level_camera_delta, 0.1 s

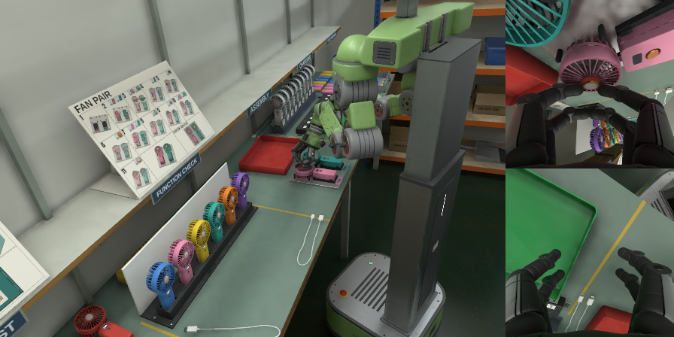R 362 834 1753, -1 100 0, 6 0 -100, 84, tips 18 -50 147, 18 50 147, -18 50 147, -18 -50 147. L 118 840 1391, -49 79 -37, 57 -3 -82, 18, tips 18 17 131, 18 -16 130, -18 -6 128, -18 6 128. Base. Camera 913, -5 51 86, 99 10 0

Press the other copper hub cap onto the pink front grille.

R500500500500500500499t500500500i500500500m500501500r500500500 L499503500500500500485t500494497i500509496m500502499r500498499 B500500500
